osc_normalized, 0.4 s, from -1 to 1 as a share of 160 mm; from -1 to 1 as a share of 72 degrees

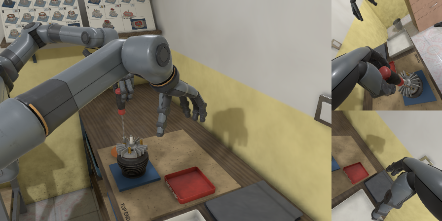R 514 -335 418, 0 1 -100, 94 35 0, 96, tips 17 -13 122, 29 106 123, 6 107 125, -18 107 121. L 493 53 353, 0 1 -100, -20 98 1, 40, tips 17 -19 123, 26 -75 124, 6 -75 124, -13 -40 67. Base. Camera 223 -862 738, 40 81 -43, 89 -45 -2

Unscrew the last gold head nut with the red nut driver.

[0.000, 0.000, 0.000, 0.000, 0.000, 0.000, -1.00, 0.000, 0.000, 0.000, 0.000, 0.000, 0.000, 0.000, 0.000, 0.000, 0.000, 0.000, 0.000, -0.003, 0.000, 0.004, -0.007, 0.006, -0.556, 0.42, 0.002, -0.044, 0.000, -0.002, 0.032, 0.004, 0.000, 0.032, -0.002, 0.000, 0.000, 0.000, 0.000, 0.000, 0.000]
